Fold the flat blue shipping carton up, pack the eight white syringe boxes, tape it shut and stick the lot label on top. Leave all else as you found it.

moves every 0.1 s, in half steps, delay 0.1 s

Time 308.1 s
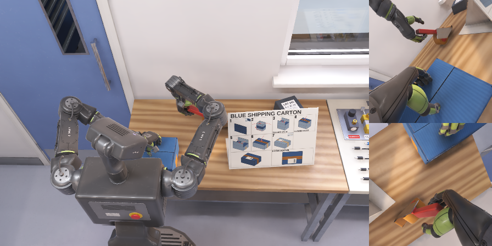C552 R490830533576560526440580492046t515516624i521577626m504577625r487578621l472580609e512769470 L437847485500600500453500412059t515491624i521416625m504418625r487415622l472413609e360765484

hold
R497498500500498500500
hold
hold
R507510500t500505500i500495500m500495500r500496501l500495500
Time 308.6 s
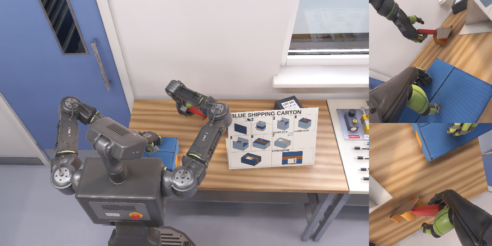C552 R490830533574558534441581492046t515516624i521577626m504577625r487578621l472580609e516768468 L437847485500600500453500412059t515491624i521417625m504418625r487415622l472413609e360765484

R517522502500498500500t501511499i500494499m500497500r500495501
R522526503t500504500i500496500m500497500r500496500
R522524503500498500500t501513497i500492498m500496499
R520522503t499498500i500500501m500499500
R517520499i500501500
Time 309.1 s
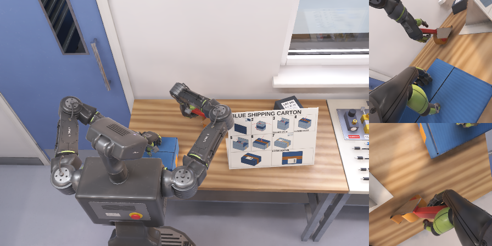C552 R495837534574558534441580491028t516528623i521569625m504571625r487573621l473575609e518771467 L437847485500600500453500412059t514491624i521417625m504418625r487415622l472413609e360765484

R512512499
Rt500497501i500501500
hold
hold
Rt500511500i500489500m500488500r500488500l500488500
Rt501511498i500494499m500497499r500493500l500493500
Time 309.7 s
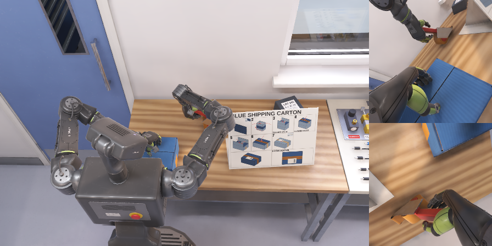C552 R497839534574558535441580491036t515521624i521572625m504572625r487573621l473575609e519773466 L437847485500600500453500412059t514491624i521416625m504418625r487415622l472413609e360765484

Rt500504500i500496500m500497500r500497500l500497500
Rt500501500i500498500m500499500r500494500l500494500
Rt502518494i499488497m500493498
Rt504535485i499480493m501489496r500496500l500496500
Rt505540479i499476490m501488496r500498500l500499500
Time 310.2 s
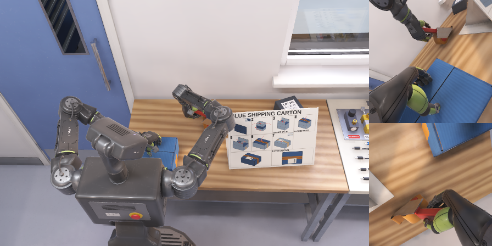C552 R497839534574558535441580491019t515530624i521564625m504564625r487561622l472563609e519773466 L437847485500600500453500412059t514491624i521417625m504418625r487415622l472413609e360765484

hold
Rt505539480i499475490m500488496r500498500l500498500
Rt505538480
R499488498t504535483i500477491m500489496
R498470501t504531486i503481493m501490496
R504452502501500504500t503526489i503482494m501492497
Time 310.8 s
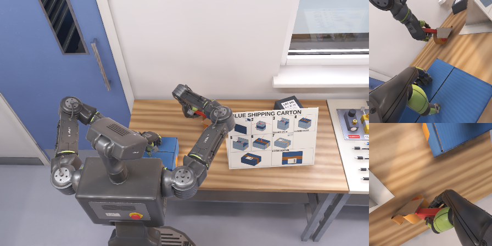C552 R497838534574558534441581490016t515533623i517564625m503563625r487559622l472561609e519773466 L437847485500600500453500412059t514491624i521417625m504418625r487415622l472413609e360765484

R516442501500500510500t500522491i501483494m501493497e518470487
R526436501498500517500t500519493i499485496
R532432503496500521500t499518494i500486496m500493498
R538430504495500524500t499517494i500485495m500494498
R539430505497500525500
